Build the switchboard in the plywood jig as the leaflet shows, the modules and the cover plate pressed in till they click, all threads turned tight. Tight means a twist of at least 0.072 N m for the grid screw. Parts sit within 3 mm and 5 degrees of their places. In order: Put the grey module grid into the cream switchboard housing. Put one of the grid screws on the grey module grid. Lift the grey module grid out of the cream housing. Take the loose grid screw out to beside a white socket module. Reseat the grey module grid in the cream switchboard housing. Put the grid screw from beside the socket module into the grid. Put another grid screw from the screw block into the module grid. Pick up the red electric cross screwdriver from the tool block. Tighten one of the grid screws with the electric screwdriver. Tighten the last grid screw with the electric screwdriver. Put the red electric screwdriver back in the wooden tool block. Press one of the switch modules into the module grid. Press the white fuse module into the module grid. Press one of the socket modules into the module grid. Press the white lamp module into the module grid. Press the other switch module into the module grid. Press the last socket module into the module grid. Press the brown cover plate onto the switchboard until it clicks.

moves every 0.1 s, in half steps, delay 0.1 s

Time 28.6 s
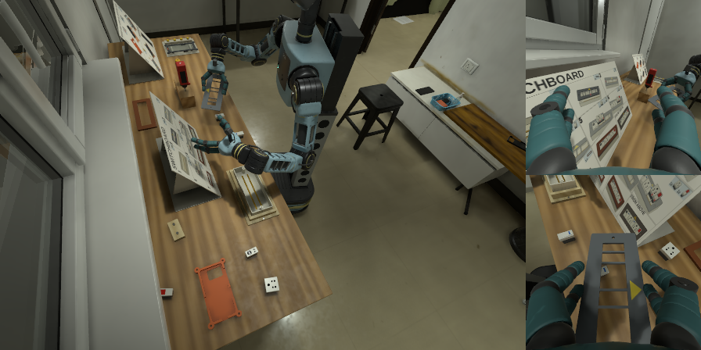C555 R455696509491574434400491504076t519454631i519546631m481551630r481449630e508694591 L464668411421507561561488579112t519566631i519434631m481434631r481566631e557704418

Rm500477501r500524501
Rm500476500r500525500 B499504500
Rm500475500r500525500 B497512500
Rr500526500 B494524500
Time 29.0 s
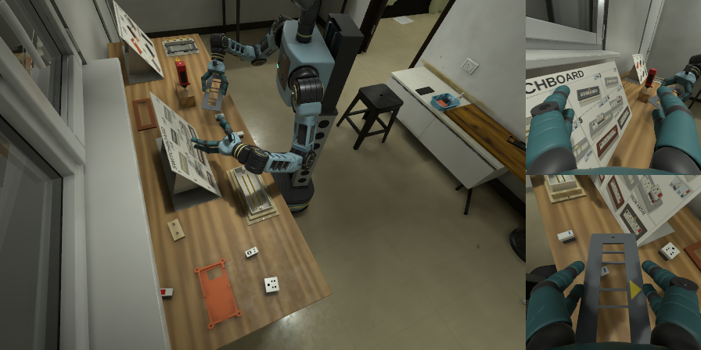C555 R455696509491574434400491504076t519454631i519546631m481551631r481449631e508694591 L464668411421507561561488579112t519566631i519434631m481434631r481566631e557704418

Rm500473499r500527499 B491535500
Rr500528499 B488544500
Rm500472499r500529499 B486551501
Rm500471498r500529498 B485557501
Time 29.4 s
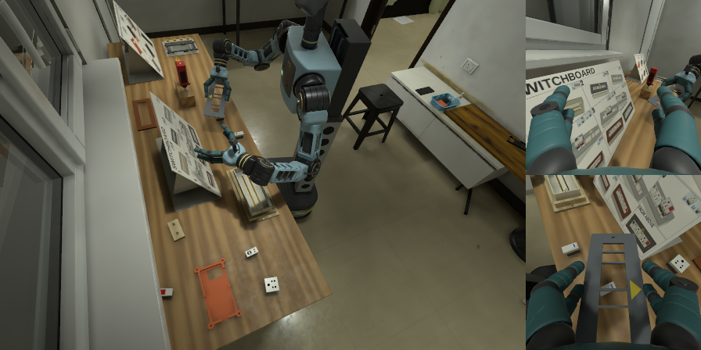C555 R461696495491574434400491504076t519454631i519546631m481551631r481449631e513694577 L469668397421507561561488579112t519566631i519434631m481434631r481566631e563704404

Rm500470498r500530498 B484560500
Rm500469498r500531498 B484562500
Rm500469497r500532497 B484561500
Rm500468497r500533497 B484559500
